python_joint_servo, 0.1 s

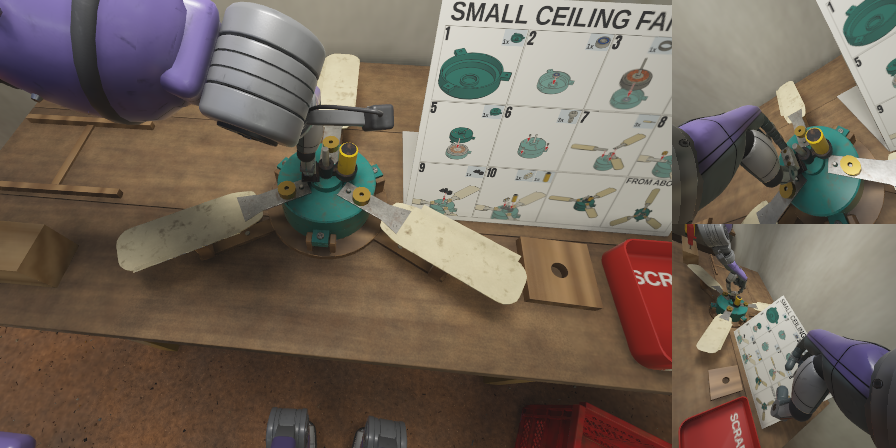R joints 96 104 -45 106 123 -80 -33, 364 -416 323, 0 -1 -100, 74 67 0, 16, tips 17 25 106, 17 69 108, 6 44 74, -10 40 66. L joints 129 35 -111 132 51 -85 111, 445 72 132, 0 0 -100, -99 -14 0, 17, tips 16 -25 124, 16 -70 125, 6 -45 62, -10 -43 56. Torso joints 408. Base. Head 6 61. Camera 159 6 469, 48 5 -88, 10 -100 0
right.servo_j([1.678, 1.808, -0.783, 1.857, 2.139, -1.397, -0.580])
right.gripper.move(0.016)
right.move_thumb(0.017, 0.025, 0.106)
right.move_index(0.017, 0.069, 0.108)
right.move_middle(0.006, 0.044, 0.074)
right.move_ring(-0.010, 0.040, 0.066)
left.servo_j([2.253, 0.608, -1.938, 2.305, 0.887, -1.483, 1.940])
left.gripper.move(0.017)
left.move_thumb(0.016, -0.025, 0.124)
left.move_index(0.016, -0.070, 0.125)
left.move_middle(0.006, -0.045, 0.062)
left.move_ring(-0.010, -0.043, 0.056)
torso.move(0.408)
base.move(0.000, 0.000, 0.000)
head.move(0.097, 1.070)

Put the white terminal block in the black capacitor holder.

right.move_middle(0.006, 0.043, 0.074)
left.servo_j([2.234, 0.600, -1.953, 2.303, 0.852, -1.487, 1.950])
left.gripper.move(0.001)
left.move_thumb(0.017, -0.036, 0.121)
left.move_index(0.017, -0.059, 0.123)
left.move_ring(-0.010, -0.042, 0.057)
head.move(0.098, 1.069)
